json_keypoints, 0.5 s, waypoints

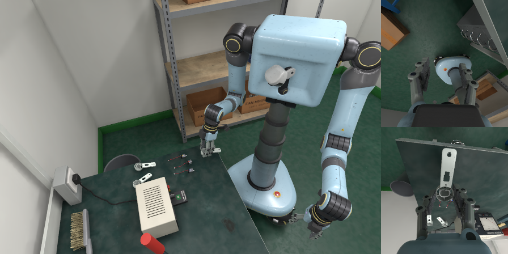R 341 -266 67, 23 -12 -97, 60 80 4, 39. L 503 219 44, -4 -16 -99, -6 -99 16, 66. Camera 967 66 942, -60 -38 -70, -47 88 -8
{"right": {"points": [313.3, -251.5, 183.2, 323.6, -289.7, 66.2, 358.5, -242.7, 68.6]}, "left": {"points": [507.9, 238.0, 162.1, 501.1, 176.5, 50.7, 505.9, 261.0, 36.8]}}

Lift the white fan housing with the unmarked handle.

{"right": {"points": [349.2, -242.3, 258.6, 387.2, -244.3, 142.1, 389.3, -196.3, 152.4]}, "left": {"points": [532.4, 226.9, 200.9, 506.2, 133.2, 125.3, 514.2, 175.9, 90.2]}}
